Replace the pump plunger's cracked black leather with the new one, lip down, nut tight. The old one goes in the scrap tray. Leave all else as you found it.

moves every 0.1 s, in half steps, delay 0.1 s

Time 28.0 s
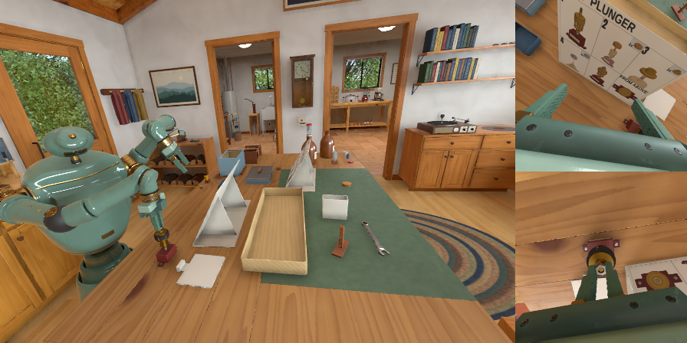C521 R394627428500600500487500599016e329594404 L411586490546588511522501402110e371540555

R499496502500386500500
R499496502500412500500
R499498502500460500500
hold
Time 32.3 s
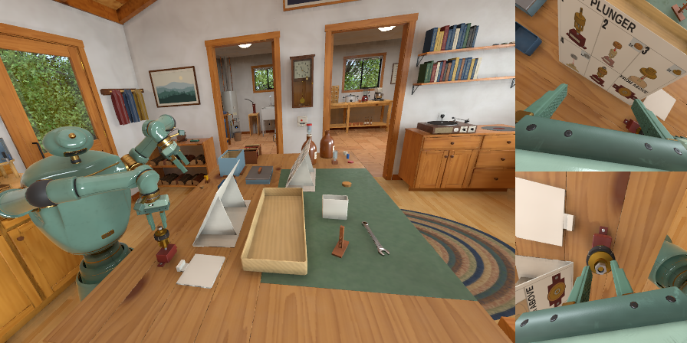C521 R394627428500600500402500478033e326570404 L411586490546588511522500402110e371539555

hold
hold
hold
hold
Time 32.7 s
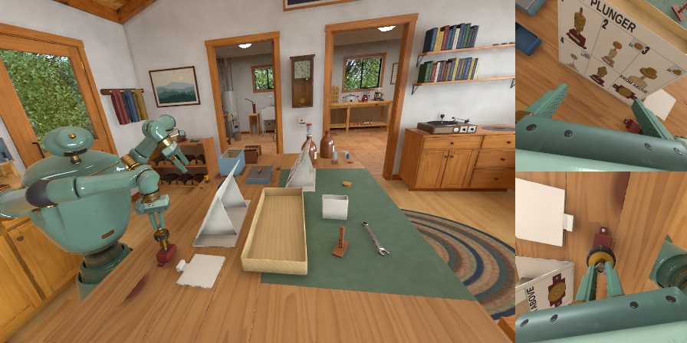C521 R394627428500600500402500478016e326570404 L411586490546588511522500402110e371539555

R497498501500492500500
R497498501500452500500
R497498501500408500500
R497498501501390498500
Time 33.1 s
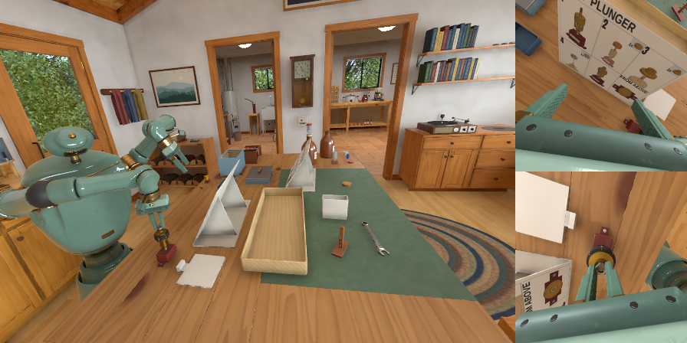C521 R394627428500600500411500454016e326573403 L411586490546588511522501402110e371540555

R497498501500388500500
R497498501500388500500
R497498501500388500500
R497498501500386500500
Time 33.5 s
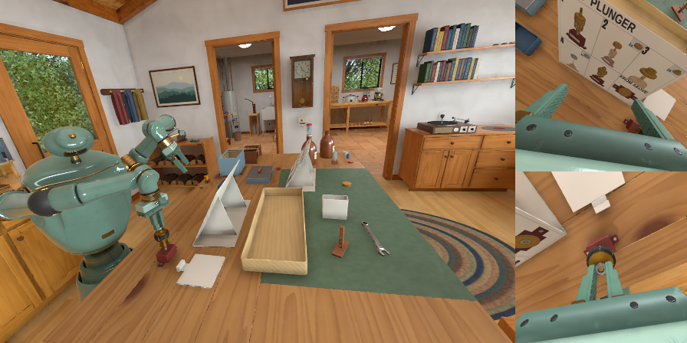C521 R394626428500600500478500402016e327579402 L411586490546588511522500402110e371539555

R497498501502386501500
R497498501500388500500
R497498501500388500500
R497498501500386500500
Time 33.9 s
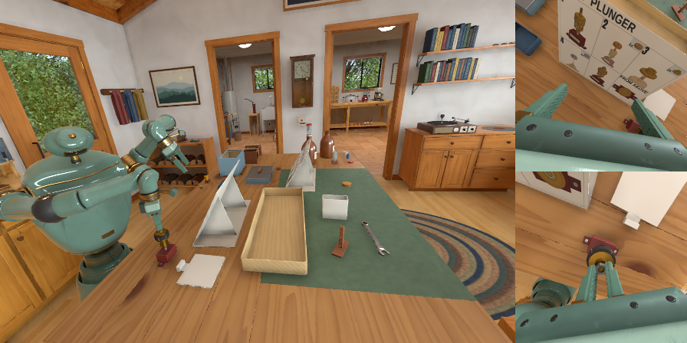C521 R394626428500600500561500420016e328585402 L411586490546588511522500402110e371539555

R497498501500388500500
R497498501500388500500
R497498501500386500500
R497498501500386500500
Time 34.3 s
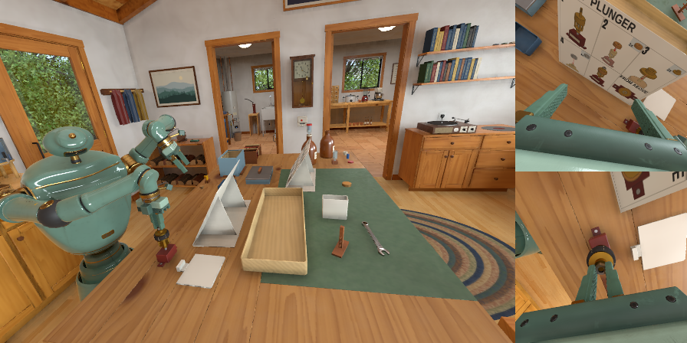C521 R394626428500600500600500495016e329590403 L411586490546588511522500402110e371539555

R497498501500388500500
R497498501500388500500
R497498501500388500500e502510505
R497498501500388500500e500500500
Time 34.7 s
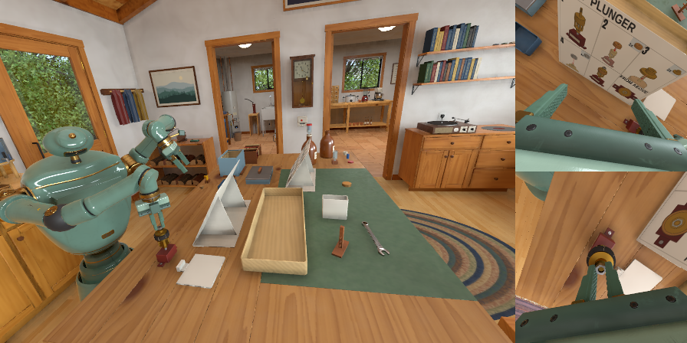C521 R394626428500600500568500573016e329594405 L411586490546588511522500402110e371540555

R497498501500386500500e501496498
R497498501500386500500e501498498
R497498501500388500500e501498498
R497498501500388500500e500500500
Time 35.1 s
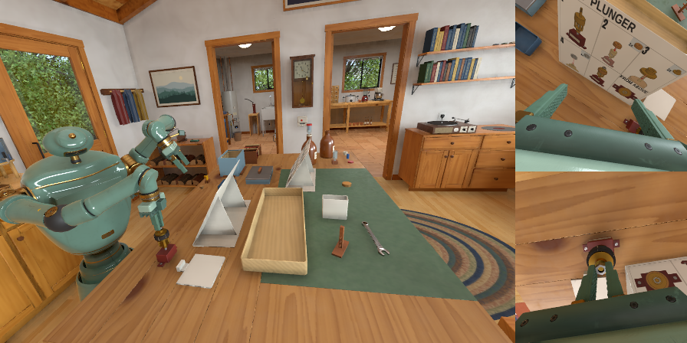C521 R394626428500600500487500599016e329594404 L411586490546588511522501402110e371540555

R497498501500396500500
R497498501500436500500
R499498502500478500500
hold
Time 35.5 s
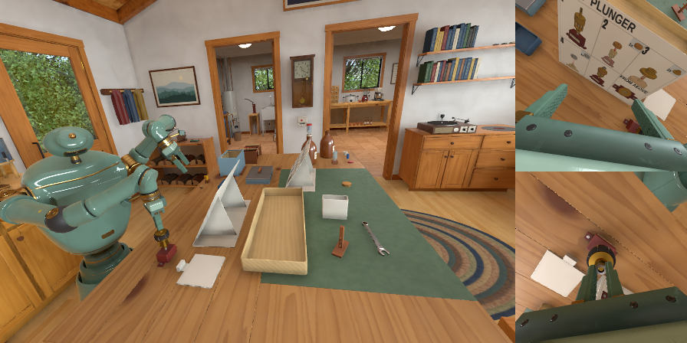C521 R394626428500600500433500574016e330595405 L411586490546588511522500402110e371540555

hold
hold
hold
R497498501500500500517
hold
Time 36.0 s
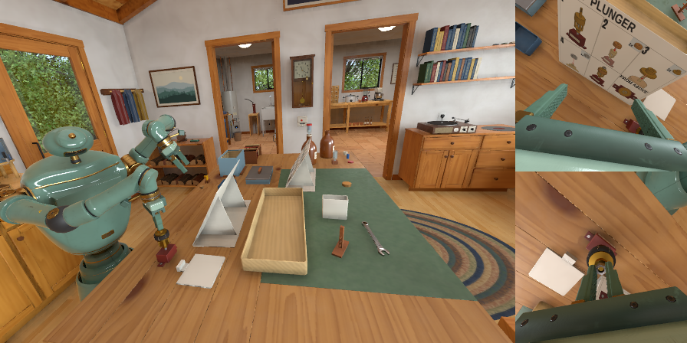C521 R394626428500600500432500574017e330595405 L411586490546588511522501402110e371540555

hold
hold
R500500500500526500500
R500498500500574500500
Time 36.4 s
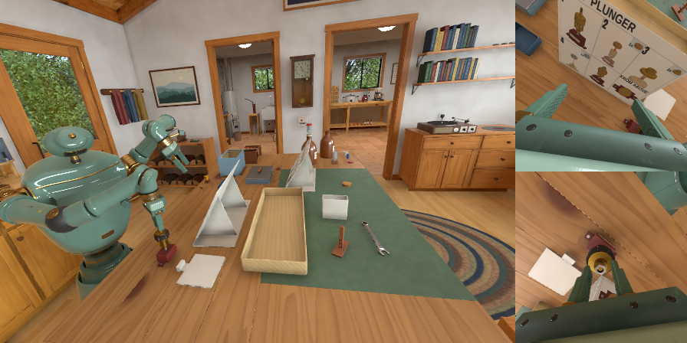C521 R394626429500600500434500575033e330595405 L411586490546588511522500402110e371540555

R498498499500606500500
R498498499500614500500
R498498499500616500500
R500498500500616500500
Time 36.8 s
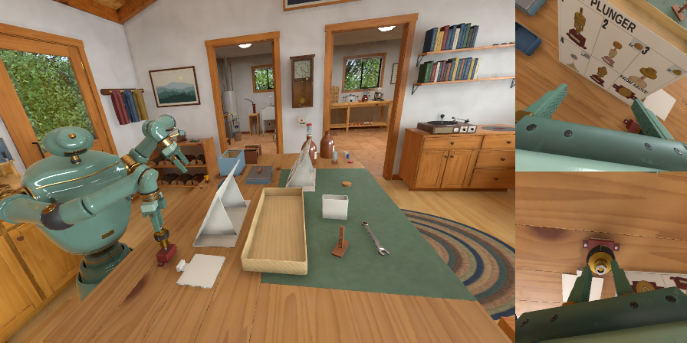C521 R394626428500600500507500600033e329589403 L411586490546588511522500402110e371540555

R500498500502614501500
R498498499500614500500
R498498499500614500500
R497498501500616500500
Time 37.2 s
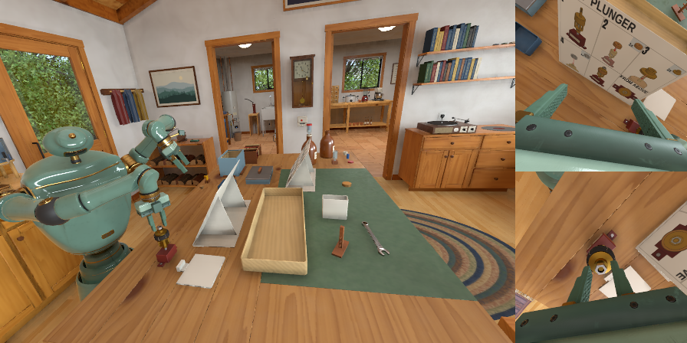C521 R394626428500600500582500557033e328584402 L411586490546588511522500402110e371540555

R497500501500616500500
R499500502500614500500
R500498500500614500500
R498498499500614500500
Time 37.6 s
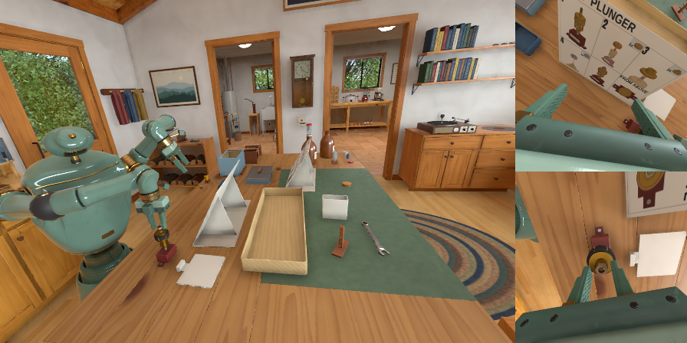C521 R394626428500600500596500472033e327578402 L411586490546588511522500402110e371540555

R498498499500614500500e494468504
R498498499500616500500
R499496502500616500500
R499498502500614500500
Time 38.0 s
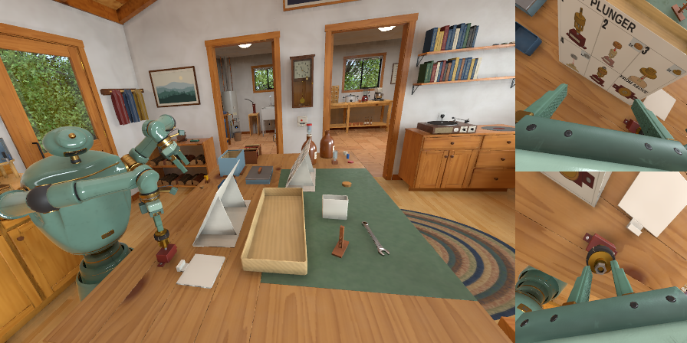C521 R394626428500600500538500408033e326572403 L411586490546588511522500402110e371539555

R498498499500614500500
R498498499500614500500e497494501
R497498501501616498500e500504494
R500500500501616498500
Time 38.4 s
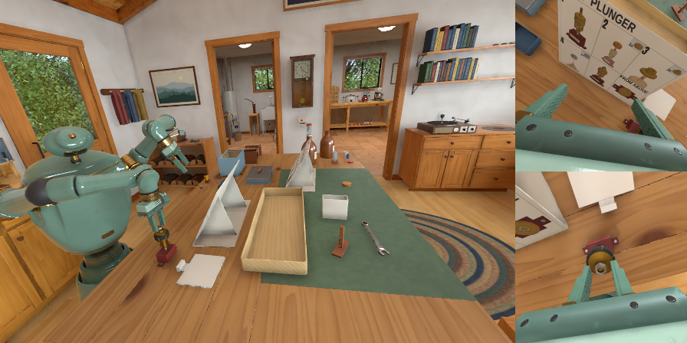C521 R394626429500600500453500412033e326570404 L411586490546588511522500402110e371540555

R500498500500604500500e498502499
R497498501502582501500
R498500499500560500500
R500498500500538500500e500502500
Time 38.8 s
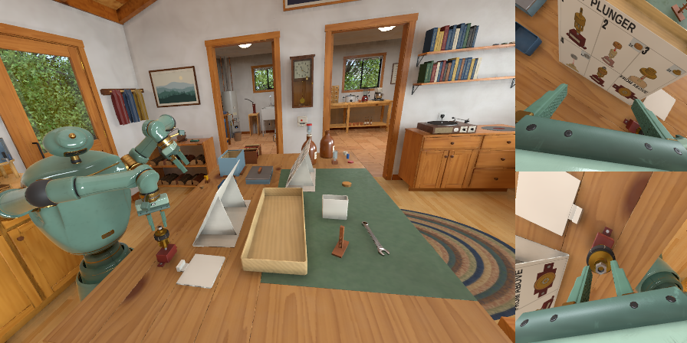C521 R394626428500600500406500465033e326569404 L411586490546588511522500402110e371540555

R499498502500520500467
R498500499500508500500
hold
hold
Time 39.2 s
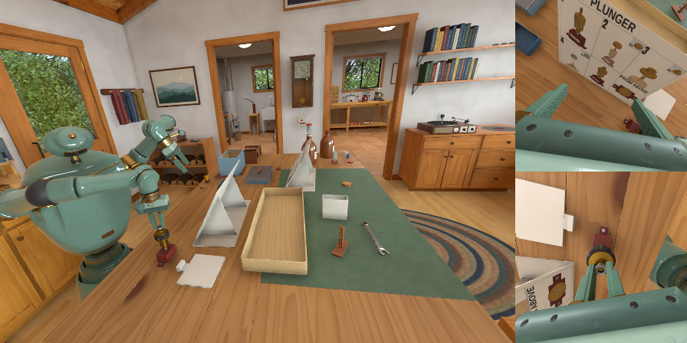C521 R394626428500600500402500479016e326570404 L411586490546588511522500402110e371540555

R498498499500474500500
R497498501500426500500
R497498501500396500500
R497498501500388500500
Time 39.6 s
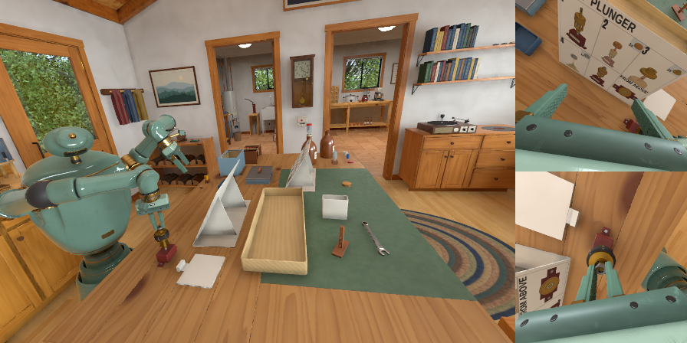C521 R394626428500600500417500444016e326573403 L411586490546588511522500402110e371540555

R497498501500388500500
R497498501500388500500
R497498501500386500500
R497498501500386500500
